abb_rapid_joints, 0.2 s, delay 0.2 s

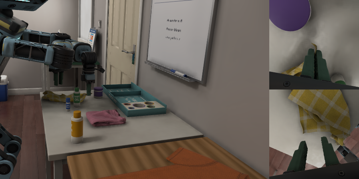R joints 108 8 -89 107 82 -92 139, 371 40 866, -3 0 -100, -64 -77 2, 30. L joints 113 0 -100 68 -91 78 -106, 540 -47 825, 0 -2 -100, 10 -99 2, 3. Torso joints 393. Base. Camera 390 -1451 1248, 28 92 -26, 96 -27 7
T_ROB_R: MoveAbsJ [107.8,7.9,-89.1,107.1,81.8,-92.2,138.6], vmax, fine, tool0;
T_ROB_R: g_MoveTo 29.8;
T_ROB_L: MoveAbsJ [113.1,0.3,-99.7,67.6,-90.7,78.3,-106.5], vmax, fine, tool0;
T_ROB_L: g_MoveTo 3.3;
Set_torso [393.1];
Set_base [0.0,0.0,0.0];

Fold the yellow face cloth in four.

T_ROB_R: MoveAbsJ [106.0,7.1,-91.1,102.1,79.8,-90.1,142.4], vmax, fine, tool0;
T_ROB_L: MoveAbsJ [113.0,0.3,-99.8,67.6,-90.7,78.2,-106.5], vmax, fine, tool0;
T_ROB_L: g_MoveTo 0.0;
Set_base [0.0,0.1,0.0];
